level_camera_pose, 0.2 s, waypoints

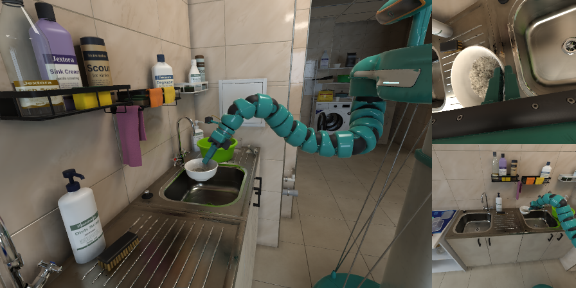R -48 300 728, -56 82 -11, 25 29 92, 5. Camera 482, -1 31 95, 100 4 0
R488575432444582489525529592005

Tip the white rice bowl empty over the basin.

R490573446445583488526530592000
